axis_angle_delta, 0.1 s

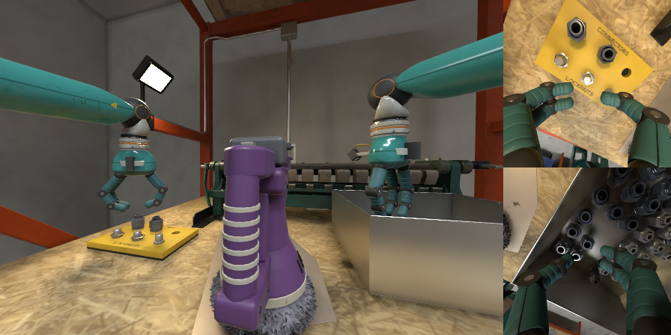R 540 -267 1013, 0 0 -100, 48 -88 0, 38, tips 0 -28 146, 12 27 147, -12 27 147. L 618 292 994, 6 2 -100, 33 -94 0, 35, tips 0 26 129, 12 -26 131, -12 -26 131. Base. Camera 198 1 1105, 100 1 -1, 1 -100 0

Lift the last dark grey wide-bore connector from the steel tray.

right position: 0.0 0.0 -2.7; rotation: 0.20 0.00 -0.98 2.6; gripper: 3.8; thumb: 0.0 0.0 0.0; index: 0.0 0.0 0.0; middle: 0.0 0.0 0.0
left position: 0.0 0.0 0.0; thumb: 0.0 0.0 0.0; index: 0.0 0.0 0.0; middle: 0.0 0.0 0.0
base: 0.0 0.0 0.0
